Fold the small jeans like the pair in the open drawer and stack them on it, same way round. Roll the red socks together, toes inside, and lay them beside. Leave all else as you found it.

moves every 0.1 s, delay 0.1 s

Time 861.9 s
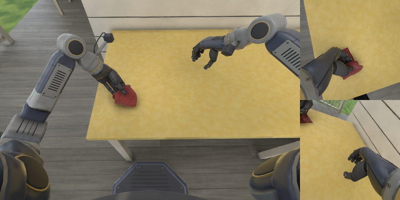C558 R552602360495600505435493576044t515518625i521576625m504576626r488577621l472578609e618564277 L472615332560559446507429430004t512461624i521443626m504441626r487447622l473447609e402602285 E500558

L499502503494500500500e501494507
L500501502496500499500
Le498495503
hold
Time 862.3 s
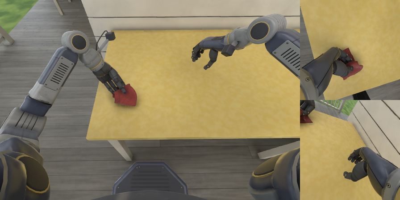C558 R552602360495600505435493576044t515518625i521576625m504576626r488577621l472578609e618564277 L472616334561552440507422438004t512461624i521443626m504441626r487447622l473447609e402599288 E500558

hold
hold
L499500501498500501500
L499501503497501501500
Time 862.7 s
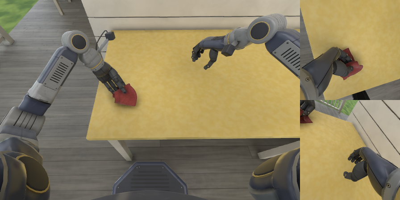C558 R552602360495600505435493576044t515518625i521576625m504576626r488577621l472578609e618564277 L472616334561552440507421439004t512461624i521443626m504441626r487447622l473447609e402598288 E500558

L499501506496502500500
L499501507495502501500e502487512
L499501506495502501500e500485512
L499501505497501500500e499488509
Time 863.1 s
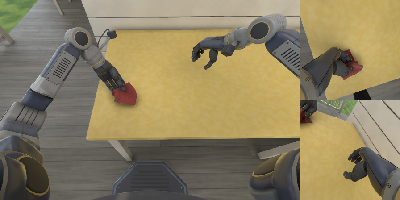C558 R552602360495600505435493576044t515518625i521576625m504576626r488577621l472578609e618564277 L471617337558549435507417444004t512461624i521443626m504441626r487447622l473447609e402594293 E500558

L499501502498500500500
hold
hold
L500499499
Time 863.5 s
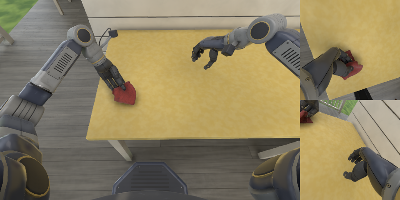C558 R552602360495600505435493576044t515518625i521576625m504576626r488577621l472578609e618564277 L471617338558547433507416447004t512461624i521443626m504441626r487447622l473447609e402592294 E500558

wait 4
L500499499t508462479i499522489m501513494
L500497499501501500500t505478491i500513495m500508497r500498499l499496500
L499496500t503498499i500501499m500501499r500494499l500494500
L499497500t502505501i499497500m499499500r500493499l500494500
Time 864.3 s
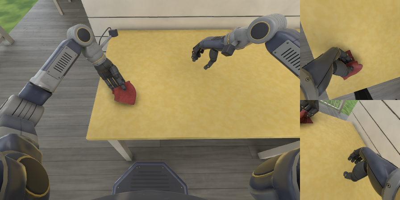C558 R552602360495600505435493576044t515518625i521576625m504576626r488577621l472578609e618564277 L471616338557547433506416446005t513462624i522443626m504441626r487445622l473445609e402592294 E500558

L499498500t502509500i499493500m500495499r501490500l500491500
L499498501t502505500i499496500m500498499r500496500l500494500
L498498503t502506499i500495499m500496499r500496500l500494500
L497498505t501503500i500498500m500498500
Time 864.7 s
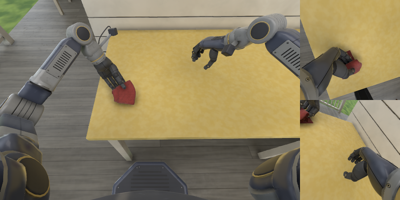C558 R552602360495600505435493576044t515518625i521576625m504576626r488577621l472578609e618564277 L471615339557547433506416446018t515470624i521437626m504437625r487437622l473436609e402591294 E500558

L495499509t500501500i500499500
L494499512r500499500l500498500
L494499513l500499500
L494499514m500499500r500499500l500499500
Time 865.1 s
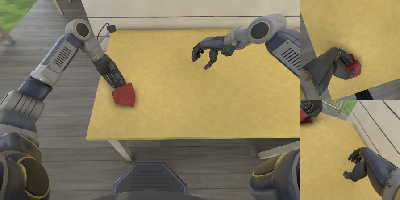C558 R552602360495600505435493576044t515518625i521576625m504576626r488577621l472578609e618564277 L468615344557547433506416446022t516472624i521435625m504435625r487435621l473433609e404589297 E500558

L494499512
L494498510501500500500i500499500l500499500
L495495508504501501500
L497492505508502501500t499501500
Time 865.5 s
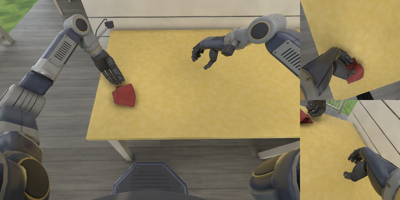C558 R552602360495600505435493576044t515518625i521576625m504576626r488577621l472578609e618564277 L466614349557548434506417445022t516472624i521435625m504434625r487434621l473432609e405587299 E500558

L497489503509503501500
L497485503509502502500m500499500r500499500l500499500
L497482503509502502500e494489500
L498482501509503502500
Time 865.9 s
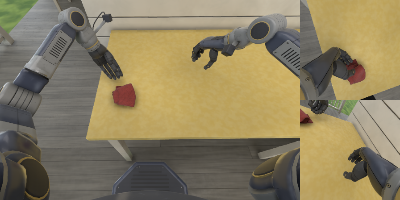C558 R552602360495600505435493576044t515518625i521576625m504576626r488577621l472578609e618564277 L465609351553558439506425434023t515472624i521434625m504434625r487434621l473432609e403584299 E500558

L499489500
hold
hold
hold
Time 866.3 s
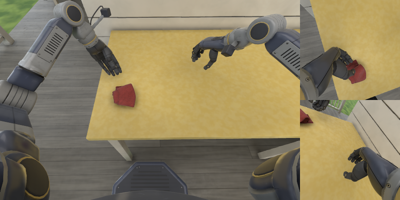C558 R552602360495600505435493576044t515518625i521576625m504576626r488577621l472578609e618564277 L464606352551563441505429430024t515472624i521434625m504434625r487433621l473431609e402582299 E500558

L500498497502500500500t500501500i500499500
L501497495504501501500t500502500i500498500m500499500r500498500l500498500
L502497494505501503500
L503497492506502504500t500503500i500497500m500497500r500497500l500497500
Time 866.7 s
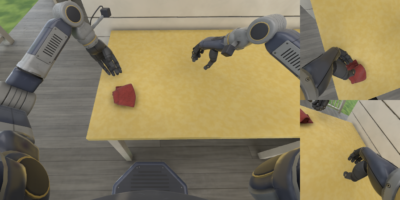C558 R552602360495600505435493576044t515518625i521576625m504576626r488577621l472578609e618564277 L465606351550565443506432427026t515474624i521433625m504433625r487432621l473430609e401582298 E500558

L503496490508503504500
L504495489509503505500t500503500i500496500m500496500r500497500l500497500
L504495487511503506500
L505495486513504507500t500504500i500497500m500496500r500496500l500496500
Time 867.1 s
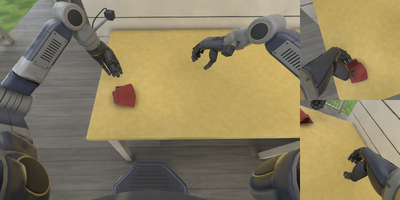C558 R552602360495600505435493576044t515518625i521576625m504576626r488577621l472578609e618564277 L466604347541577452508445417033t514477624i521429625m504429625r487428622l473427609e398582296 E500558

L506496485513504507500i500498500e493497495
L506497485513504507500t501504500i500497500m500497500r500497500l500497500e493496496
L505497486513504507500i500497500m500498500r500498500l500497500
L505498486512504507500t500504500i500496500m500497500r500497500l500497500
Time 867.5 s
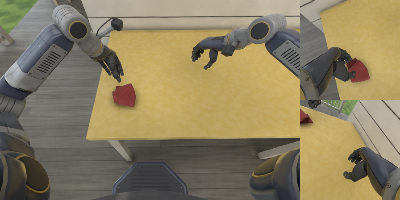C558 R552602360495600505435493576044t515518625i521576625m504576626r488577621l472578609e618564277 L468603341529590467507463407041t515481624i521425625m504425625r487425622l473423609e395580294 E500558

L506499485513503507500t500503500m500497500r500497500l500497500
L506500485513502506500t500504500i500497500m500496500r500496500l500497500
L506501484513502506500l500497500
L506503484513501507500t500503500i500497500m500497500r500497500l500497500
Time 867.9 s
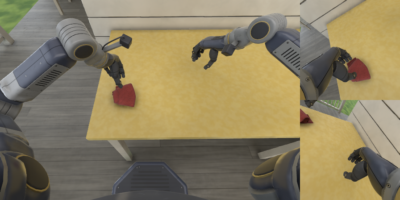C558 R552602360495600505435493576044t515518625i521576625m504576626r488577621l472578609e618564277 L471603336519597485506483402049t515485624i521422625m504421625r487421622l473419609e394580293 E500558

L506505484514500507500t500503500i500497500
L506506483514500506500t500504500i500496500m500497500r500497500l500497500e501497502
L506507484513501506500r500497500
L506508485513501506500t500503500i500497500m500496500r500496500l500497500
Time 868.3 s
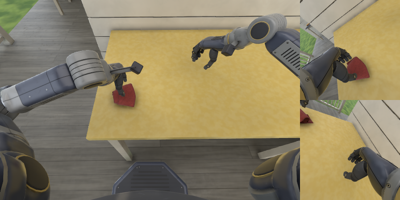C558 R552602360495600505435493576044t515518625i521576625m504576626r488577621l472578609e618564277 L473606330510599503507502400055t515488624i521418625m504418625r487418622l473416609e394580294 E500558

L505509487514500506500l500498500
L504509490513500506500t500503500i500497500m500497500r500497500l500498500
L503509493510500505500l500498500
L501509496508500503500
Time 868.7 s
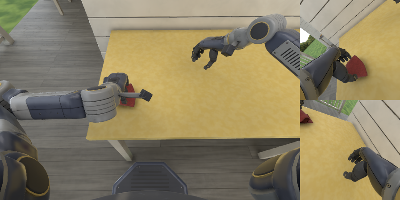C558 R552602360495600505435493576044t515518625i521576625m504576626r488577621l472578609e618564277 L475610326501597524505524403062t515492624i521415625m504415625r487414622l473412609e399580298 E500558

L500509498e501499501
L499510499501500501500
L499510499
L500511499
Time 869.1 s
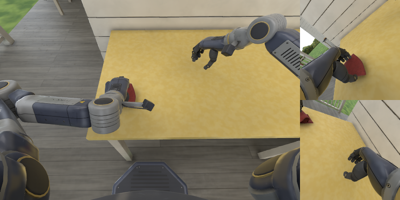C558 R552602360495600505435493576044t515518625i521576625m504576626r488577621l472578609e618564277 L475615326499596528505528404063t515492624i521414625m504414625r487414622l473411609e399580298 E500558

L500511499
L499510499
L499508499
L500507499
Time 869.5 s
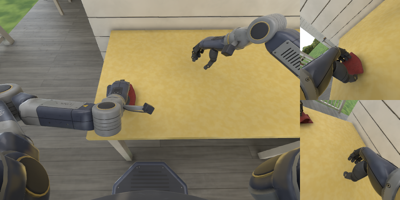C558 R552602360495600505435493576044t515518625i521576625m504576626r488577621l472578609e618564277 L475619326499596528505528404063t515492624i521414625m504414625r487414622l473411609e399582297 E500558

L500505500
L500503499
L500502499
hold
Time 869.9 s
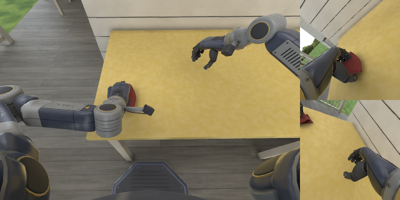C558 R552602360495600505435493576044t515518625i521576625m504576626r488577621l472578609e618564277 L475621326499596528505528404063t515492624i521414625m504414625r487414622l473411609e399583296 E500558

hold
L499499499
hold
L500500499
L500501500
hold
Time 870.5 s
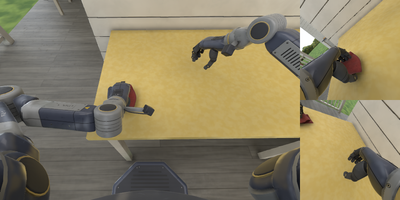C558 R552602360495600505435493576044t515518625i521576625m504576626r488577621l472578609e618564277 L475621326499596528505528404063t515492624i521414625m504414625r487414622l473411609e399583296 E500558

L499501499
L500501499
L500501499m501500500
hold
L499501500
Lt501500500
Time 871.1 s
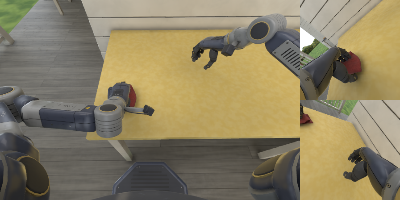C558 R552602360495600505435493576044t515518625i521576625m504576626r488577621l472578609e618564277 L475622327499596528505528404063t515492624i521414625m504414625r487414622l473411609e398583296 E500558

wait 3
L500502500502500500500t500496500i500502500m500501500r500506500l500506500
L500502501503501500500t501486500i500507500m500504500
L499503502503501501500t502472496i500514499m500508499
L498502503503500501500t502468493i500517498m500510498r500504500l500503500
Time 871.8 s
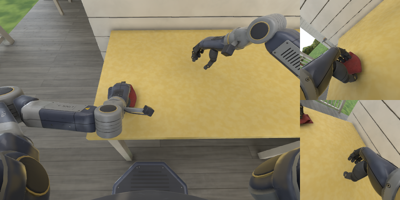C558 R552602360495600505435493576044t515518625i521576625m504576626r488577621l472578609e618564277 L475622327499596530504530405051t515484624i521419625m504417625r487418622l473417609e398583296 E500558

L499501502503500500500t504462485i500523495m500516497r500508500l500507500
L500500502503500500500t502478492m500513498r500510500l500510500
L500500502502500500500t500495500i500508499m500509500r500510500l500510500
L500501502502500500500t499502502i499506499r500508500l500508500
